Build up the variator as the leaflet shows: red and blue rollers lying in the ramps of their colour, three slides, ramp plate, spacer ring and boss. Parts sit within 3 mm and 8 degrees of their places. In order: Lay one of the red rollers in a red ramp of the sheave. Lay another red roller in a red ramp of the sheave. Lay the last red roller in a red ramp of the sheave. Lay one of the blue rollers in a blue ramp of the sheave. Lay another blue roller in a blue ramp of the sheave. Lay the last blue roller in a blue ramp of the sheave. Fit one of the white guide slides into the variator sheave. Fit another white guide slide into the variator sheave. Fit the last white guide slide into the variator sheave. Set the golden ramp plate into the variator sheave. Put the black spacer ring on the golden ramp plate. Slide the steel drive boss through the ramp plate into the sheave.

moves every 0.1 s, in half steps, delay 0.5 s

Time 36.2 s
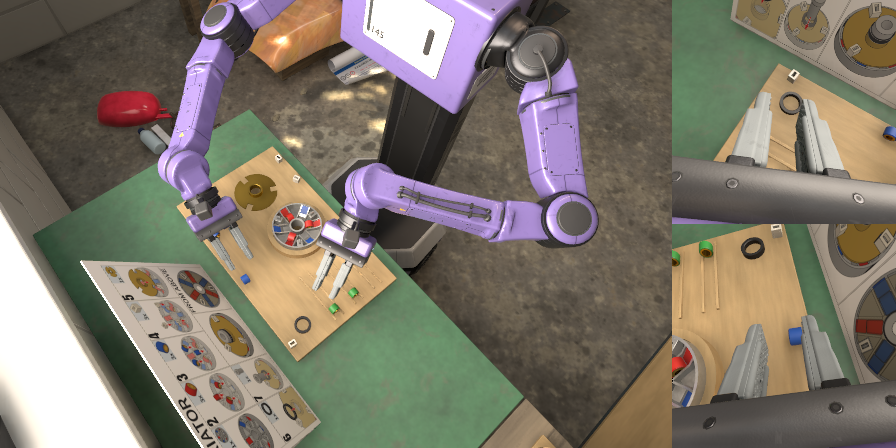C563 R462719329547561436419500441032e453673445 L505706311464564433412500547025e608670333

hold
R503506497
R505514495
R508524490
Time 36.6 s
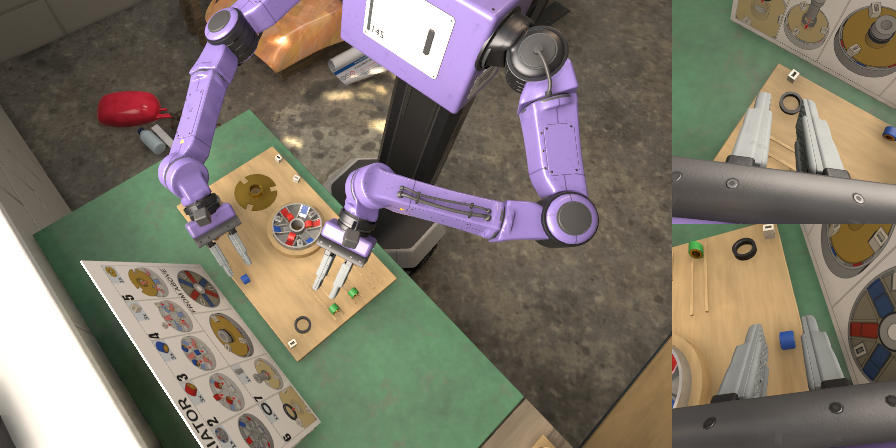C563 R462721328546561435419500442032e454674445 L505706311464564433412500547025e608670333

R510530488
R510530488
R508526490
R505516495
hold
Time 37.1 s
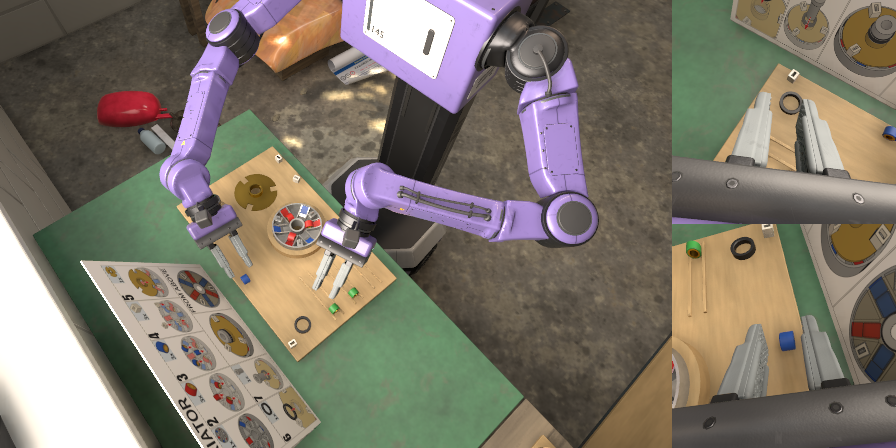C563 R462722328546561435419500442032e454674444 L505706312464564433412500547025e608670333

hold
R500500500500500500481
hold
hold
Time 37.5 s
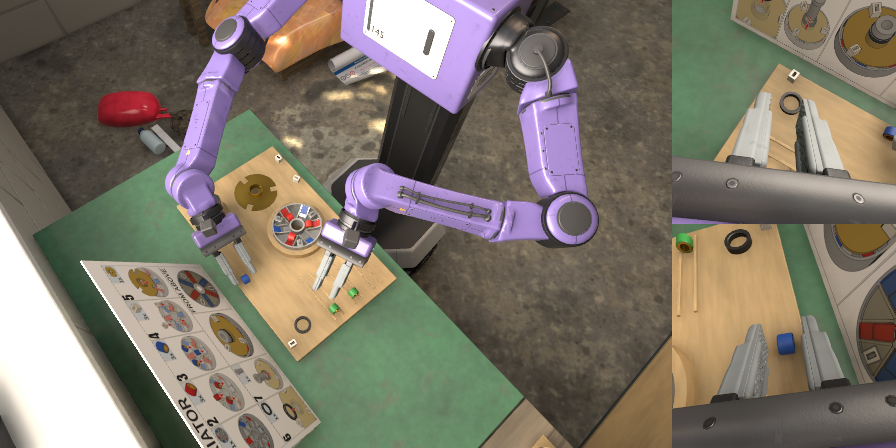C563 R464727326546561436419500442032e457675441 L505706311464564433412500547025e608670333

hold
hold
hold
R500490500
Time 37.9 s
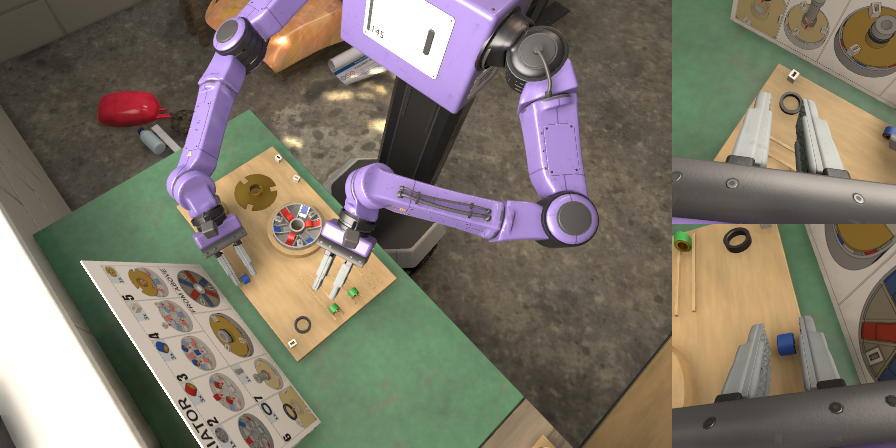C563 R464727325546561435419500442015e458676441 L505706311464564433412500547025e608670333

R500476502
R508454509
R520440518500498500500
R547444537500496500500e460496552
R570458557500494500500
R587472571500492500500
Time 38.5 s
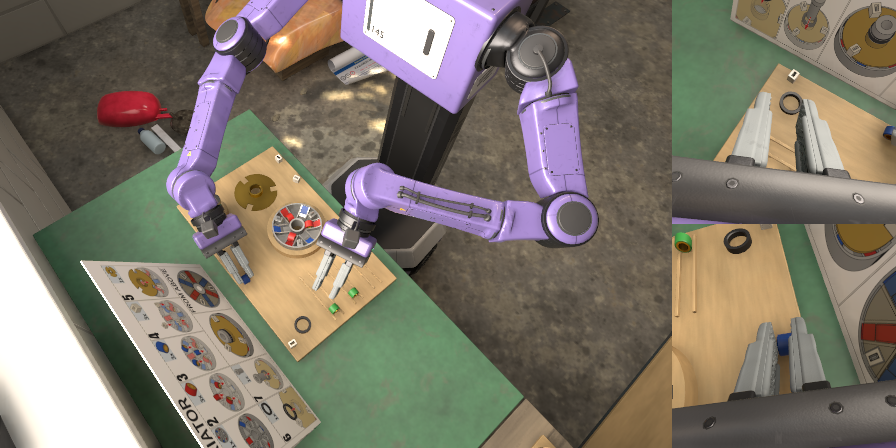C563 R464727325546561435419500442015e458676440 L505706311464564433412500547025e608670333

R595480578500492500500
R597484579500492500500
R597490577502492500500
R586504567502492500500
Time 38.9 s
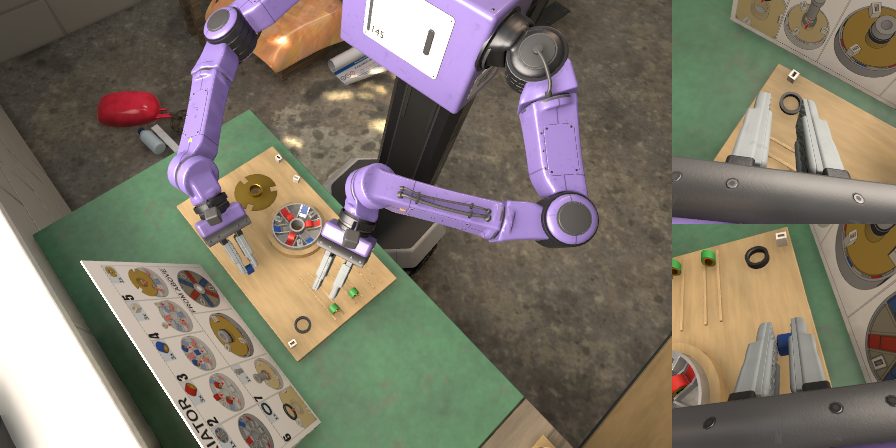C563 R468718329547561436419500441015e453674446 L505706311464564433412500547025e608670333

R570520557
R544530535
R522532518
R508522507
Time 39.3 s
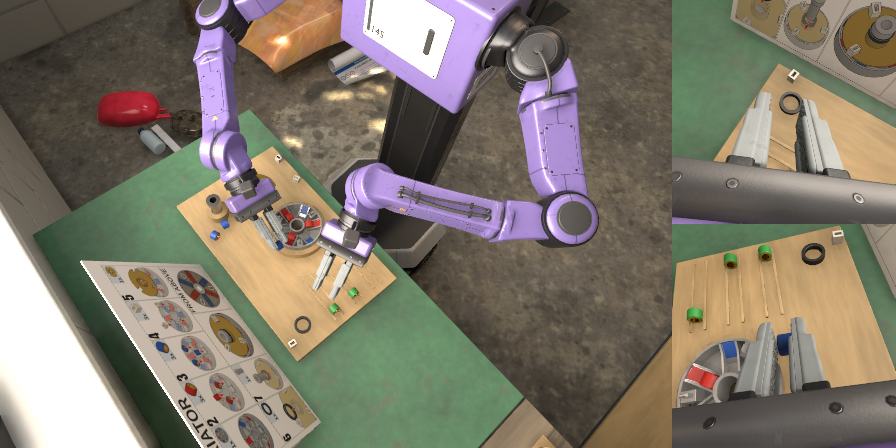C563 R484714341548561437421499438015e447674457 L505706311464564433412500547025e608670333

R502512502
R500504500500498500500
hold
hold
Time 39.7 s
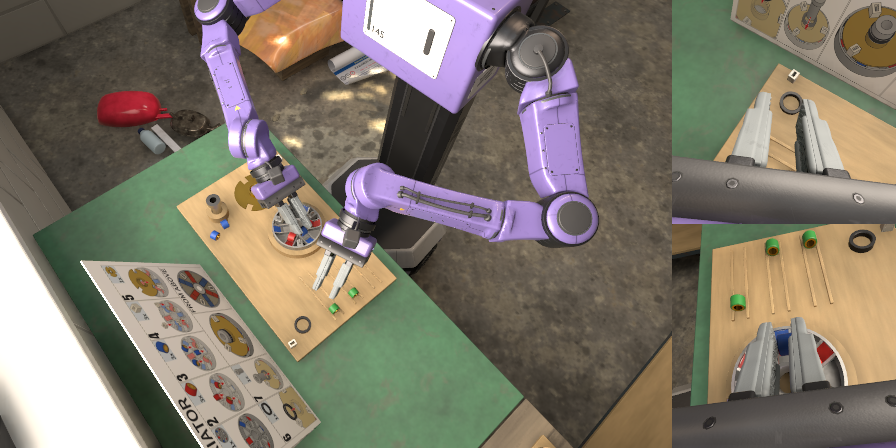C563 R495718350550562439423500436015e445676464 L505706312464564433412500547025e608670333

hold
R500502502
R500504502
R500510502
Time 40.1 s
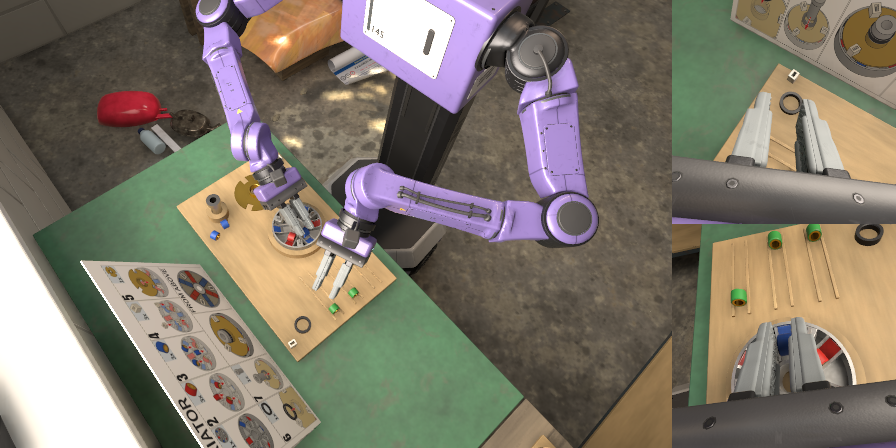C563 R495719350551562440424500436015e445677464 L505706311464564433412500547025e608670333

R502514502
R502516502
R502514502
hold
R500504500
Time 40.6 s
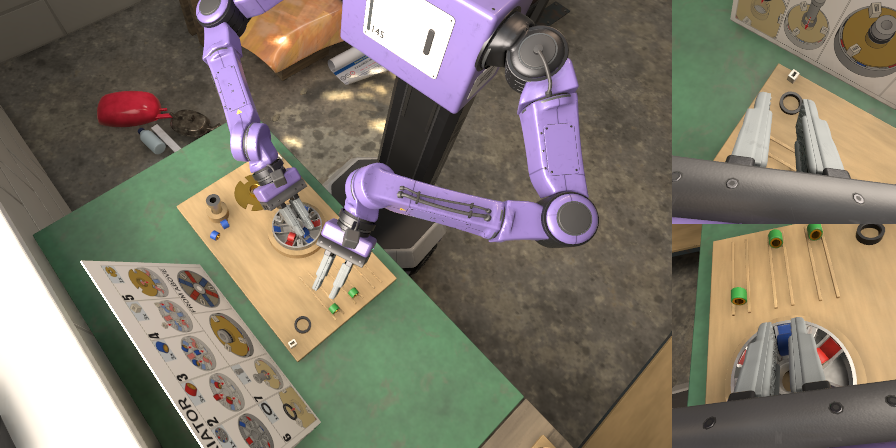C563 R495720350551562440424500435015e445677464 L505706311464564433412500547025e608670333

hold
hold
hold
hold
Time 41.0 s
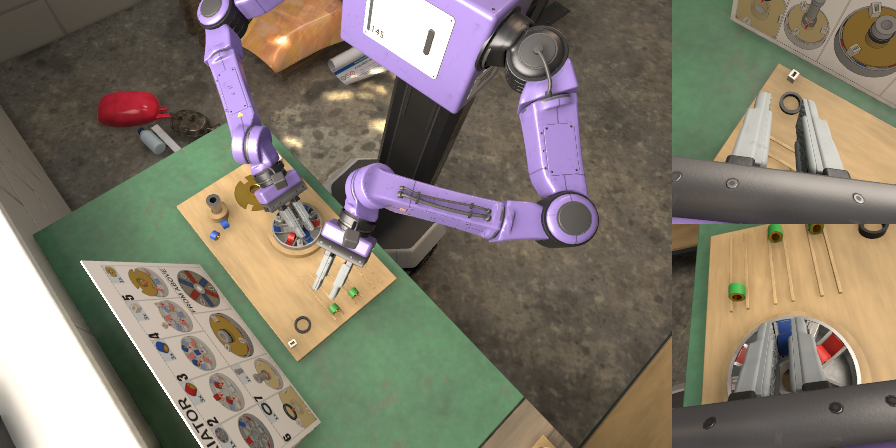C563 R495722351551562440424500435015e446678464 L505706311464564433412500547025e608670333

R500500500500500500503
hold
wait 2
R500492500
R500480500
